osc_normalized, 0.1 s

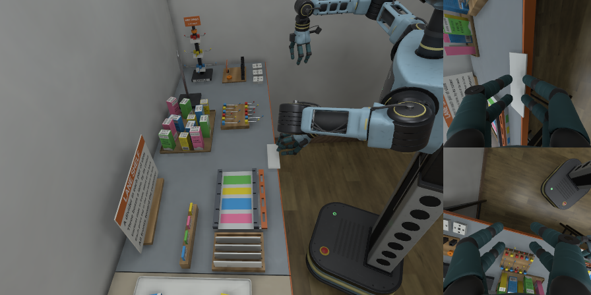R 480 -335 1056, 0 0 -100, -68 73 0, 41, tips 19 -29 131, 19 29 131, -19 29 131, -19 -29 131. L 424 40 832, 71 30 -64, -59 -26 -77, 16, tips 18 16 131, 19 -16 131, -19 -16 131, -19 15 131. Base. Camera 184 827 1656, 41 -59 -70, -87 -47 -12

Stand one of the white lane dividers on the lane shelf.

[0.000, 0.000, 0.000, 0.000, 0.000, 0.000, 0.25, 0.000, 0.000, 0.000, 0.000, 0.000, 0.000, 0.000, 0.000, 0.000, 0.000, 0.000, 0.000, 0.001, -0.003, -0.028, 0.000, 0.000, 0.000, 0.70, 0.000, 0.000, 0.000, 0.000, 0.000, 0.000, 0.000, 0.000, 0.000, 0.000, 0.000, 0.000, 0.000, 0.000, 0.000]
